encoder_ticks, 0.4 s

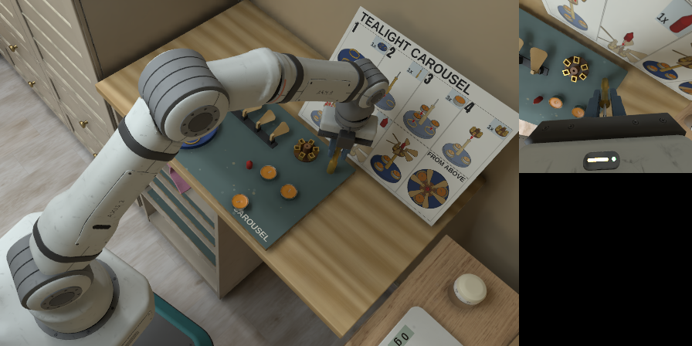R joints 26 37 82 0 61 -48, 610 -267 93, 0 0 -100, 38 -93 0, 18. Torso joints 432. Camera 3 -403 938, 46 25 -85, 56 -83 7
2343,2464,2983,2049,2744,1500,18,432

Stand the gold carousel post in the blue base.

2344,2458,2982,2049,2751,1499,1,432
